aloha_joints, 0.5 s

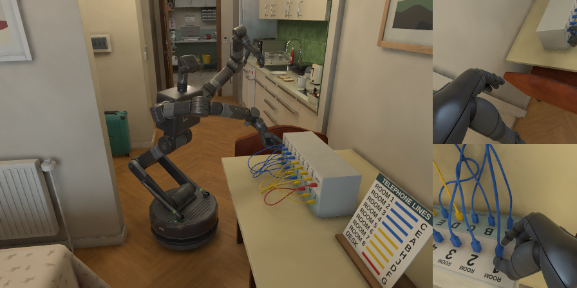R joints 117 8 -118 72 65 -58 -102, 738 -54 928, 99 -5 -11, -11 -6 -99, 12, tips 17 29 124, 15 67 125, 6 45 65, -10 42 59, -22 41 54. L joints 157 52 -84 87 102 -112 38, 400 300 1266, 0 0 -100, -100 0 0, 96, tips 15 12 123, 21 -106 124, 4 -106 125, -13 -107 122, -28 -104 102. Torso joints 176. Base. Camera 1209 -1425 1557, -49 77 -40, 85 53 -2
[2.732, 0.907, -1.462, 1.515, 1.772, -1.955, 0.659, 1.00, 0.015, 0.012, 0.123, 0.021, -0.106, 0.124, 0.004, -0.106, 0.125, -0.013, -0.107, 0.122, -0.028, -0.104, 0.102, 2.043, 0.147, -2.051, 1.252, 1.140, -1.009, -1.777, 0.12, 0.017, 0.029, 0.124, 0.015, 0.067, 0.125, 0.006, 0.045, 0.065, -0.010, 0.042, 0.059, -0.022, 0.041, 0.054, 0.176, 0.000, 0.000, 0.000]

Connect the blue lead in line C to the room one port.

[2.732, 0.907, -1.462, 1.515, 1.773, -1.955, 0.659, 1.00, 0.015, 0.012, 0.123, 0.021, -0.106, 0.124, 0.004, -0.106, 0.125, -0.013, -0.107, 0.122, -0.028, -0.104, 0.102, 2.056, 0.160, -2.051, 1.301, 1.128, -1.025, -1.745, 0.14, 0.016, 0.027, 0.124, 0.015, 0.067, 0.125, 0.007, 0.044, 0.073, -0.010, 0.040, 0.065, -0.021, 0.039, 0.060, 0.176, 0.000, 0.000, 0.000]
